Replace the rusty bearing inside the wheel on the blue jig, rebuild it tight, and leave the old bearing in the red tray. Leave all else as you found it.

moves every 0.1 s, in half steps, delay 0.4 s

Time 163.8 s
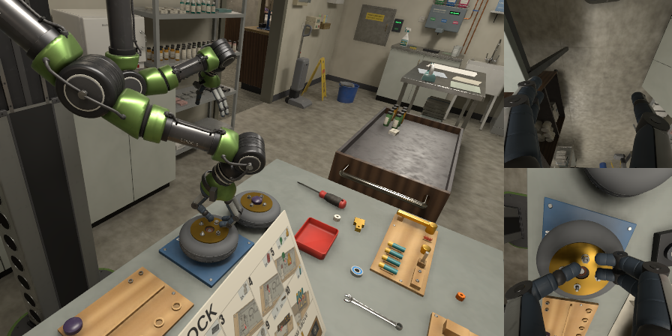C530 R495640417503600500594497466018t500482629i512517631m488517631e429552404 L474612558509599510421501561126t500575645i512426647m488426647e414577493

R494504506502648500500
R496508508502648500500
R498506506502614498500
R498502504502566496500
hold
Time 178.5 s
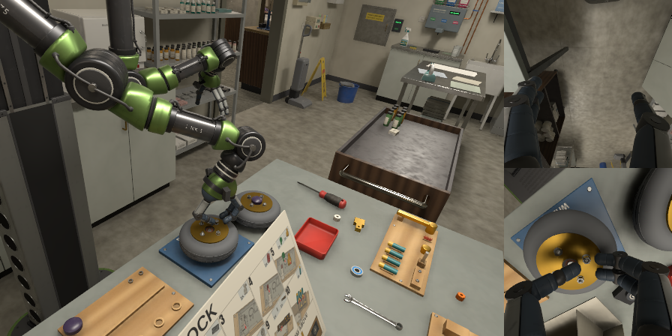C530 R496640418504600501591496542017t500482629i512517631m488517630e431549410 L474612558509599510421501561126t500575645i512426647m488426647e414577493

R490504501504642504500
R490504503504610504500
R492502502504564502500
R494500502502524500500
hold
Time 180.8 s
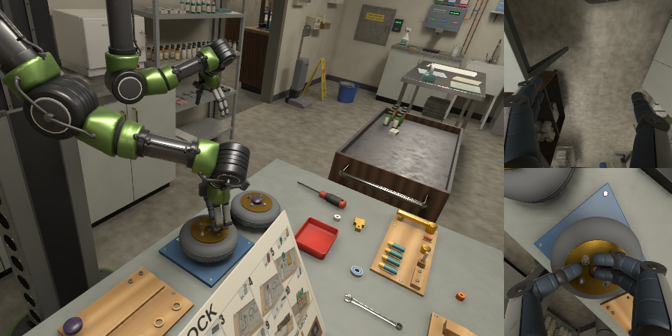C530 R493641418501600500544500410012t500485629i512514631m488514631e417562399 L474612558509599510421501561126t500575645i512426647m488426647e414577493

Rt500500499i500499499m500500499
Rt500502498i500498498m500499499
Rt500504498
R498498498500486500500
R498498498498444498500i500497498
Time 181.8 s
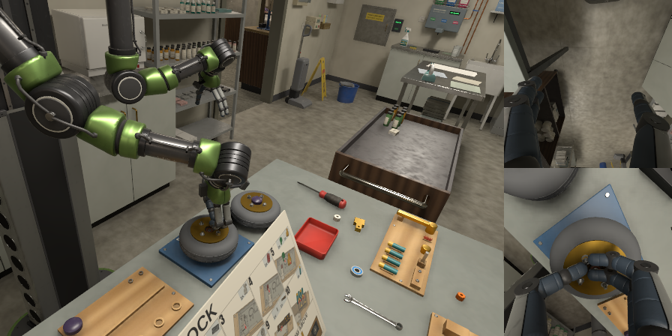C530 R493641417501600500553499415000t500491628i512509631m488506630e419560399 L474612558509599510421501561126t500575645i512426647m488426647e414577493

R502498502496356500500
R502498504494356502500m500499500
R500498504494356502500
R500498506494356502500
R500498506496356502500
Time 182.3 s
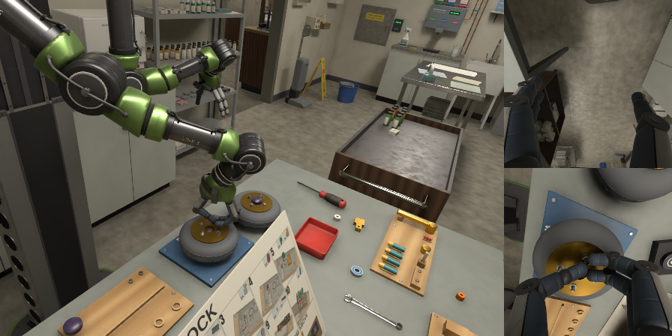C530 R495641417504600501600496499000t500491628i512509631m488504629e431549406 L474612558509599510421501561126t500575645i512426647m488426647e414577493

R498498506496356502500
R496498506496356502500
R494500506498356500500
R494498506498356500500
R492498503500356498500
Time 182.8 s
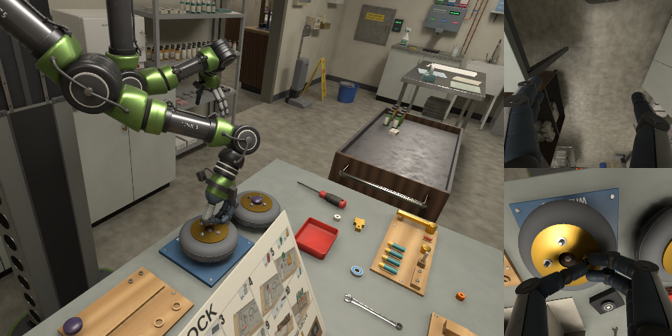C530 R496640418501600502549498587000t500491629i512509631m488504629e425554413 L474612558509599510421501561126t500575645i512426647m488426647e414577493

R490498503500356498500
R490498501502358498500
R490498499502366496500
R492498500502376496500
R494498498502410494500
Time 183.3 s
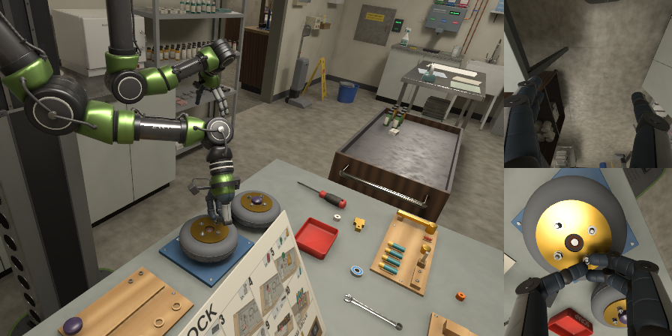C530 R495640420498600500448499586000t500491629i512509631m488504629e406567410 L474612558509599510421501561126t500575645i512426647m488426647e414577493

R496498498502450496500
R498498498t500505497i500492496m500499500
hold
hold
Rt500504498i500493496
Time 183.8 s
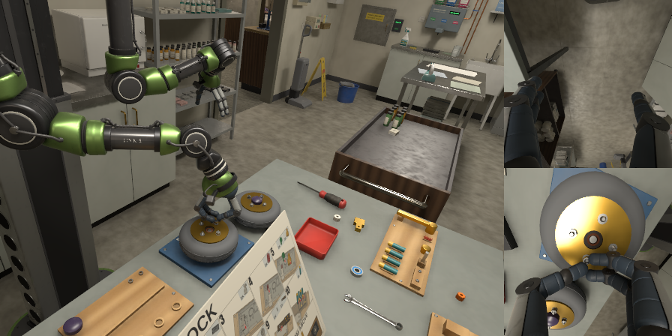C530 R494640420499600499400499508000t500491629i512509631m488504629e393573404 L474612558509599510421501561126t500575645i512426647m488426647e414577493

Rt500502499i500494497m500501501
Ri500495498m500502501
R496498502
hold
R496500502
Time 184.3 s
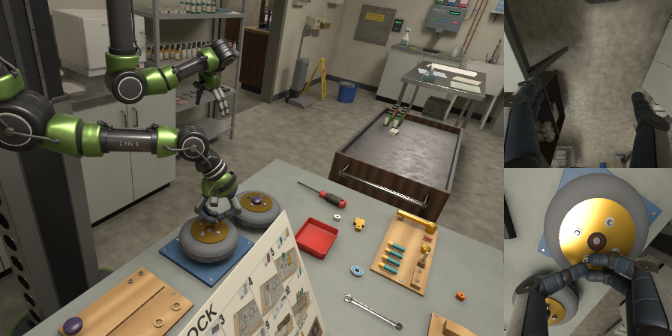C530 R494640420500600499400500500000t500491629i512509631m488503629e392573403 L474612558509599510421501561126t500575645i512426647m488426647e414577493

hold
hold
R496498500500504500500t500501499i500497498
R498498500500514500500t500501500i500499500
R500498498500546500500t500499500i500501500m500501500
R502496498500584500500t500497500i500503500m500503500
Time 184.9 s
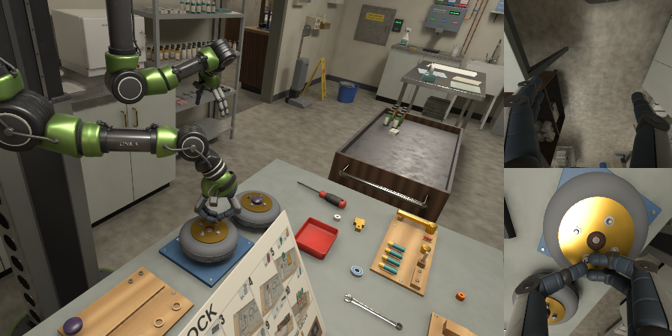C530 R494640420500600500400500500000t500491629i512509632m488505630e392573403 L474612558509599510421501561126t500575645i512426647m488426647e414577493

R502496498500614500500t500496500i500505500m500504500
R504496498500632500500t500493500i500507500m500509500
R506496496500640498500t500491500i500507499m500509500
R506496494498642498500t500495500i500504499m500508501
R504498494498642498500
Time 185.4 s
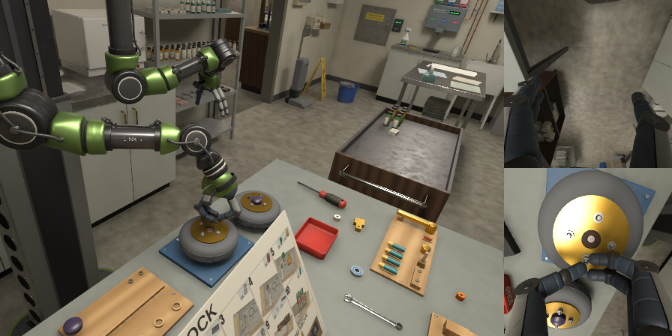C530 R494640420499600500405499531001t500489629i512510631m488506630e394573404 L474612558509599510421501561126t500575645i512426647m488426647e414577493

R502498492498642500500
R500500492500642500500
R499502490500642498500
R497500492500610498500
R494498494500564500500
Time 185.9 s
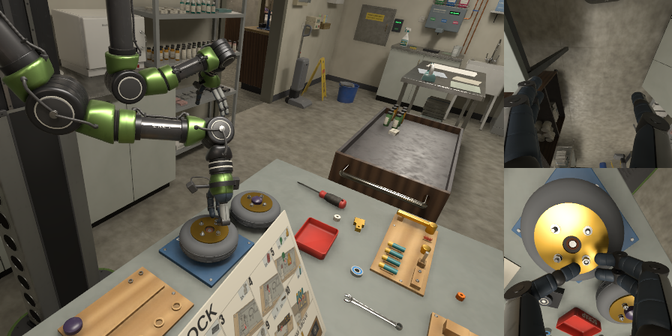C530 R495640420500600501477499597017t500482629i512517631m488516630e409566411 L474612558509599510421501561126t500575645i512426647m488426647e414577493

hold
hold
hold
hold
Rt500504500i500495500m500495500
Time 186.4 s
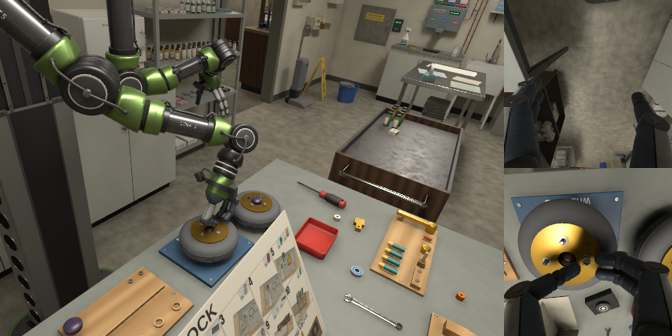C530 R496640418502600500553499585018t500482629i512517631m488517630e425554413 L474612558509599510421501561126t500575645i512426647m488426647e414577493

hold
Rt500504500i500495500m500495500
Rt500504500i500495500m500495500
Rt500504500i500495500m500495500
Rt500504500i500495500m500495500
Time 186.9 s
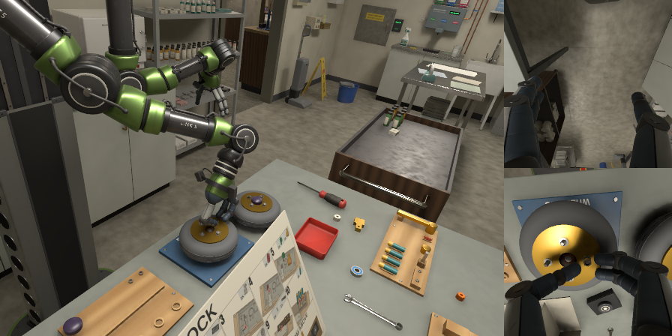C530 R495640418501600500554499584014t500483629i512515631m488515631e426553413 L474612558509599510421501561126t500575645i512426647m488426647e414577493

Rt500504500i500495500m500495500
Rt500499500i500499499m500500499
Rt500501499i500498498m500500499
Rt500502498i500497497m500499498
R498500500500488500500i500498498m500499499
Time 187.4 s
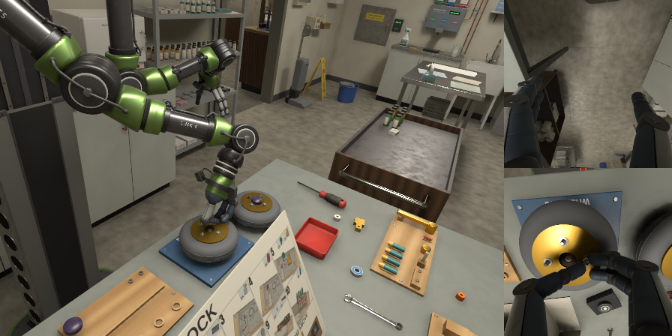C530 R496640418501600500554499584002t500489629i512509631m488508631e426553413 L474612558509599510421501561126t500575645i512426647m488426647e414577493

R500500502500450500500t500501500i500498499
R500498504500410500500m500500501
R498498504498384500500
R494498506498374500500t500501500i500497499
R494498504498370500500t500502499i500497498m500499499
R494498504498370500500i500496498
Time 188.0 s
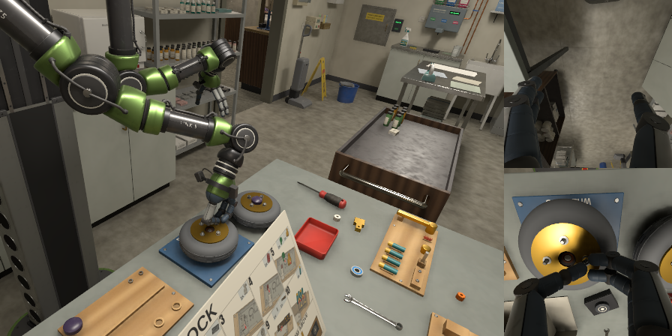C530 R496640419501600501547499588000t500490628i512509631m488506629e425554413 L474612558509599510421501561126t500575645i512426647m488426647e414577493

R494498504498370498500t500503498
R492498503500372498500m500499499
R492498502500372498500m500499500
R492498500500380498500
R494496500500402496500t500503499i500496498
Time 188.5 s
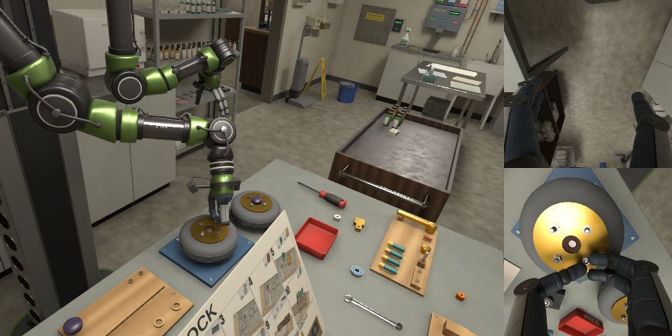C530 R496640420499600501460499592000t500490628i512509631m488506629e408566411 L474612558509599510421501561126t500575645i512426647m488426647e414577493

R496492500500426496500
R496490498500448498500m500499500
R496488498500464498500i500495498
R496486498t500503498i500495497
R496482500
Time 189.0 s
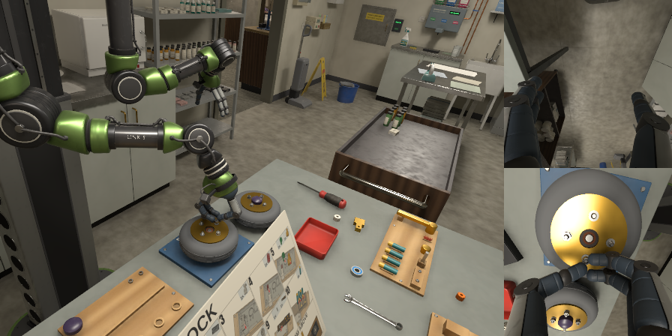C530 R494640421499600500403499526000t500491628i512509631m488505629e395572405 L474612558509599510421501561126t500575645i512426647m488426647e414577493

R496476500502498500500
R492474502
R488476505
R484480507
hold
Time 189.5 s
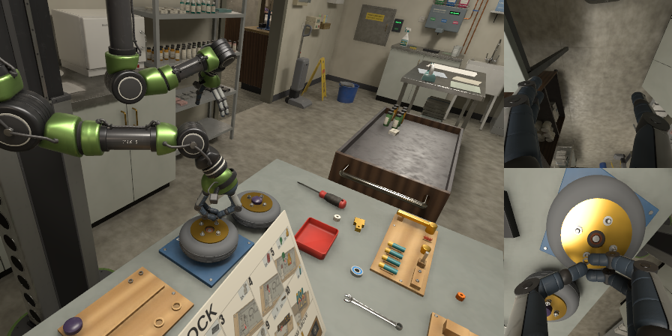C530 R494638420500600500400500500000t500491628i512509631m488504629e392573403 L474612558509599510421501561126t500575645i512426647m488426647e414577493

R492494503
hold
hold
hold
R485498485500520500500
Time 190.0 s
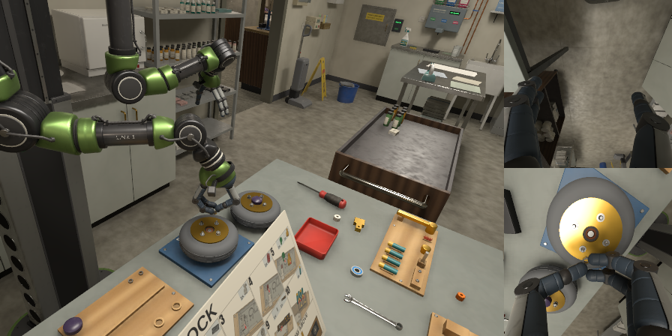C530 R492633421500600500400500500000t500491628i512509631m488504629e390574403 L474612558509599510421501561126t500575645i512426647m488426647e414577493

R470498470500544500500
R455500455500578500500
R447498449500602500500
R441500444498618500500
R441498442498624500500
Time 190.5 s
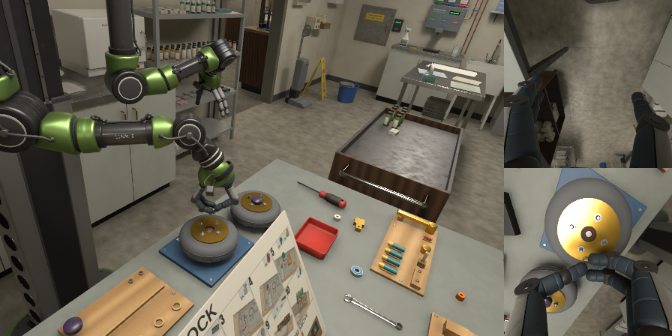C530 R491633421500600500400500506000t500491628i512509631m488504629e390574403 L474612558509599510421501561126t500575645i512426647m488426647e414577493

R441500442498626498500
R443498442500626494500
R441498442503626490500
R440498440505626486500
R436500440509626481500
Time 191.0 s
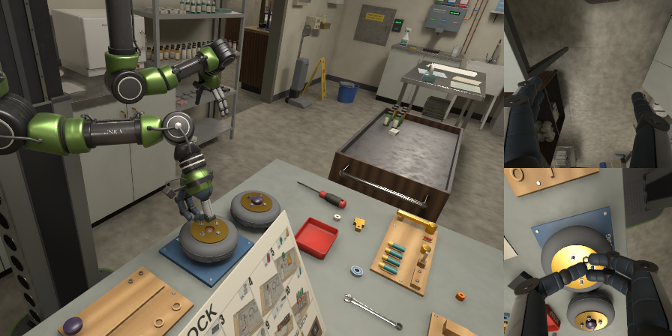C530 R480634410500600501432499574000t500491628i512509631m488504629e384575402 L474612558509599510421501561126t500575645i512426647m488426647e414577493

R435500442512626475500
R435502442516624467500
R435502442520624461500
R435502442525622459500
R437500442530620462500
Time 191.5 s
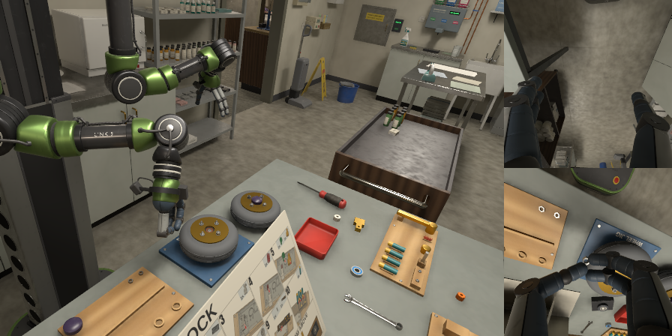C530 R468633397511599501519497598000t500491628i512509631m488504629e381576400 L474612558509599510421501561126t500575645i512426647m488426647e414577493

R439500442534618468500
R439502442536618474500
R443510444539616482500
R447524449541616489500
R460542459544616503500
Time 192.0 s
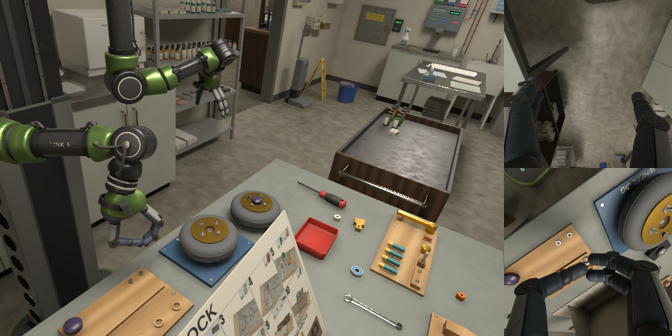C530 R455634385538593496584468544000t500491628i512509631m488504629e365578398 L474612558509599510421501561126t500575645i512426647m488426647e414577493

R474560472549618517500
R489570483548618527500
R497574492546616531500
R500568496536602530500
R500560500526580530500
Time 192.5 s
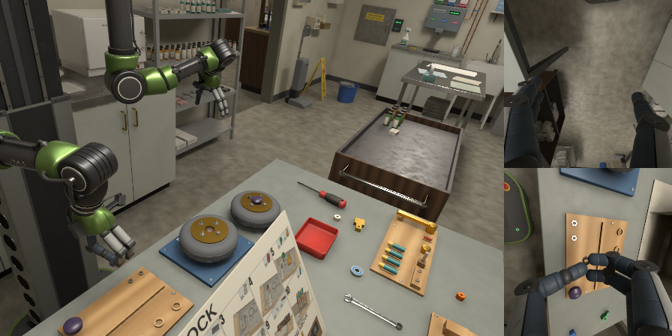C530 R445639374538592488581461456000t500491628i512509631m488504629e355577400 L474612558509599510421501561126t500575645i512426647m488426647e414577494

R498546500516550525500
R498532500509524521500
R498520500505506516500
R500514500503500512500
hold
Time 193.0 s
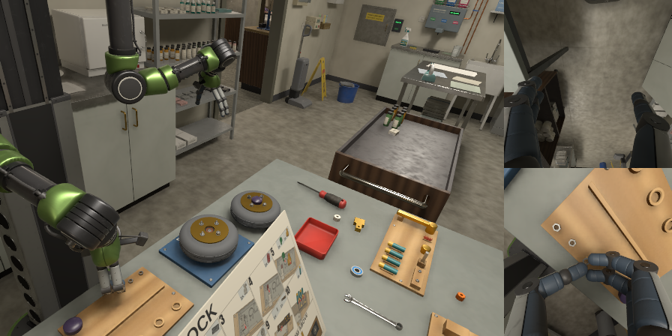C530 R444654373510599497530494405000t500491628i512509631m488504629e367577396 L474612558509599510421501561126t500575645i512426647m488426647e414577494

hold
hold
hold
Rt500502499i500497499
Rt500499500i500499500
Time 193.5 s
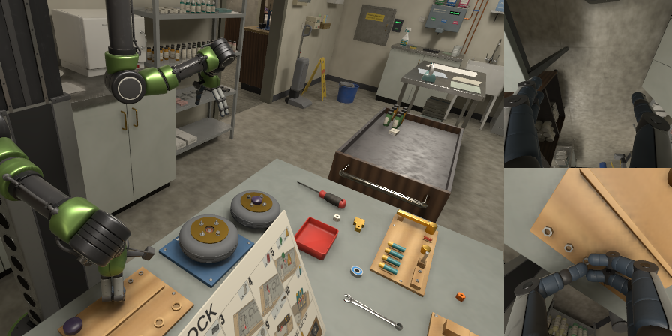C530 R444658373500600500524500403000t500491628i512509631m488504629e374577393 L474612558509599510421501561126t500575645i512426647m488426647e414577493

Rt500498500i500502500m500502500
Rt500497500i500503500m500503500
Rt500496500i500506500m500506500
Rt500492501i500509500m500512501
hold
hold
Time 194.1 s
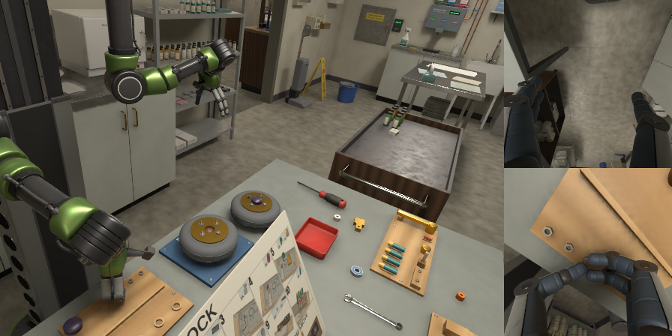C530 R444658373500600500524500403000t500490628i512509631m488504629e374577393 L474612558509599510421501561126t500575645i512426647m488426647e414577493

Rm500504501
Ri500500499
hold
R498498500
R498496500
